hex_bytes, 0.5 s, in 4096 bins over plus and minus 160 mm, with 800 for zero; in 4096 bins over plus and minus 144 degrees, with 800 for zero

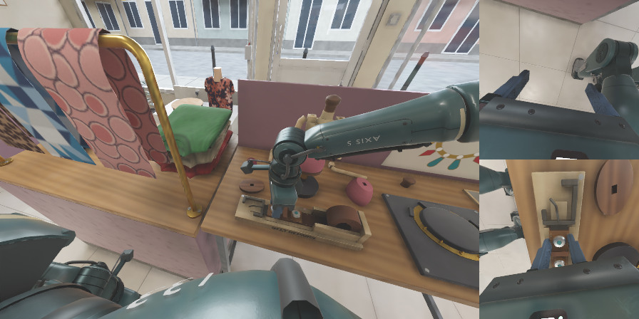R 99 392 252, 0 100 0, 5 0 100, 32. L -310 614 76, 0 100 -1, 97 0 -26, 110. Base. Camera 1222, 0 65 76, 100 0 0

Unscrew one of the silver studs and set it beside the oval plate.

7FF80884E800800807B48800800800800800800000800800800
